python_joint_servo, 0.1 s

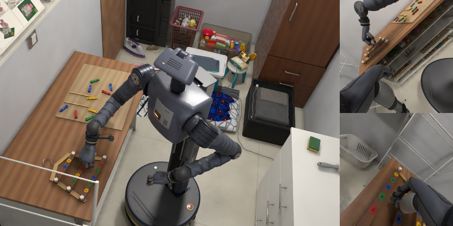R joints 4 31 -22 117 35 -69 -5, 442 -158 59, -1 0 -100, 79 61 -1, 0, tips 15 43 124, 23 49 125, 6 49 124, -10 43 57, -22 41 52. L joints -45 10 -2 140 35 -71 -55, 199 137 36, 0 0 -100, -50 86 0, 96, tips 15 12 123, 21 -106 124, 4 -106 125, -13 -107 122, -28 -104 102. Torso joints 733. Base. Camera 870 747 1622, -49 -46 -74, -77 63 11
right.servo_j([0.073, 0.544, -0.392, 2.036, 0.606, -1.205, -0.080])
right.gripper.move(0.000)
right.move_thumb(0.015, 0.043, 0.124)
right.move_index(0.023, 0.049, 0.125)
right.move_middle(0.006, 0.049, 0.124)
right.move_ring(-0.010, 0.043, 0.057)
right.move_little(-0.022, 0.041, 0.052)
left.servo_j([-0.793, 0.176, -0.036, 2.439, 0.615, -1.238, -0.958])
left.gripper.move(0.096)
left.move_thumb(0.015, 0.012, 0.123)
left.move_index(0.021, -0.106, 0.124)
left.move_middle(0.004, -0.106, 0.125)
left.move_ring(-0.013, -0.107, 0.122)
left.move_little(-0.028, -0.104, 0.102)
torso.move(0.733)
base.move(0.000, 0.000, 0.000)

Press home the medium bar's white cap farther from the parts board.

right.servo_j([0.195, 0.475, -0.412, 1.897, 0.617, -1.214, -0.127])
right.move_thumb(0.016, 0.045, 0.123)
right.move_index(0.023, 0.048, 0.124)
right.move_middle(0.006, 0.048, 0.124)
right.move_ring(-0.010, 0.043, 0.056)
right.move_little(-0.022, 0.042, 0.051)
left.servo_j([-0.791, 0.176, -0.037, 2.437, 0.614, -1.239, -0.958])
